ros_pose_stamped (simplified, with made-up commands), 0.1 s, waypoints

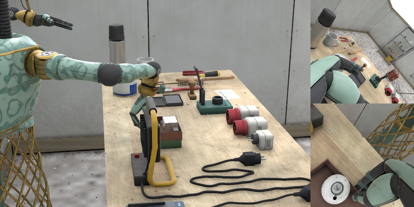R 293 -407 51, 23 -27 -94, -70 62 -35, 0, tips 12 32 104, 17 43 105, 3 43 105. L 369 77 342, -1 -99 -11, -95 -3 32, 81, tips 13 10 103, 18 -89 104, 3 -89 105. Camera -959 -1463 718, 73 59 -33, 63 -78 -2
right_pose: {position: {x: 0.2934, y: -0.4067, z: 0.0512}, orientation: {x: -0.399, y: 0.899, z: -0.172, w: 0.051}}
right_gripper: {position: 0.0000}
right_thumb: {thumb_x: 0.0123, thumb_y: 0.0318, thumb_z: 0.1043}
right_index: {index_x: 0.0167, index_y: 0.0431, index_z: 0.1047}
right_middle: {middle_x: 0.0028, middle_y: 0.0430, middle_z: 0.1051}
left_pose: {position: {x: 0.3692, y: 0.0767, z: 0.3424}, orientation: {x: 0.605, y: -0.436, z: 0.386, w: 0.543}}
left_gripper: {position: 0.0806}
left_thumb: {thumb_x: 0.0127, thumb_y: 0.0103, thumb_z: 0.1033}
left_index: {index_x: 0.0178, index_y: -0.0890, index_z: 0.1043}
left_middle: {middle_x: 0.0034, middle_y: -0.0895, middle_z: 0.1053}

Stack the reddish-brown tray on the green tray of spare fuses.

right_pose: {position: {x: 0.2933, y: -0.4067, z: 0.0526}, orientation: {x: -0.396, y: 0.899, z: -0.179, w: 0.055}}
right_gripper: {position: 0.0062}
right_thumb: {thumb_x: 0.0131, thumb_y: 0.0279, thumb_z: 0.1044}
right_index: {index_x: 0.0175, index_y: 0.0470, index_z: 0.1048}
right_middle: {middle_x: 0.0036, middle_y: 0.0479, middle_z: 0.1053}
left_pose: {position: {x: 0.3694, y: 0.0767, z: 0.3424}, orientation: {x: 0.604, y: -0.436, z: 0.387, w: 0.543}}
